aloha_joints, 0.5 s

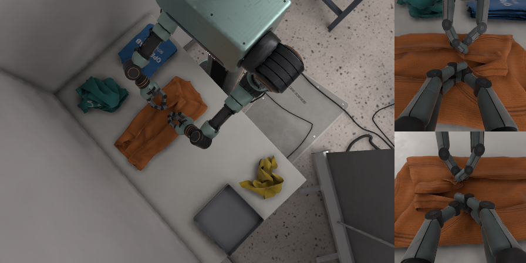R joints -18 -5 90 42 -75 -13, 303 -41 35, 4 71 -71, 100 -2 4, 0, tips 0 3 143, 12 -3 144, -12 7 148. L joints -15 -6 85 46 -77 -17, 308 20 37, 1 -76 -64, -100 2 -4, 0, tips 0 -8 141, 12 4 144, -12 4 143. Torso joints 888. Base. Camera 383 246 1322, -8 -7 -99, -69 73 0
[-0.259, -0.102, 1.492, 0.798, -1.340, -0.299, 0.00, 0.000, -0.008, 0.141, 0.012, 0.004, 0.144, -0.012, 0.004, 0.143, -0.314, -0.091, 1.578, 0.728, -1.313, -0.235, 0.00, 0.000, 0.003, 0.143, 0.012, -0.003, 0.144, -0.012, 0.007, 0.148, 0.888, 0.000, 0.000, 0.000]

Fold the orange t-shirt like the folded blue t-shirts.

[-0.249, -0.108, 1.473, 0.843, -1.352, -0.318, 0.00, 0.000, -0.024, 0.129, 0.012, 0.021, 0.133, -0.012, 0.018, 0.135, -0.328, -0.083, 1.627, 0.699, -1.335, -0.204, 0.00, 0.000, 0.026, 0.127, 0.012, -0.020, 0.133, -0.012, -0.019, 0.133, 0.888, 0.000, 0.000, 0.000]
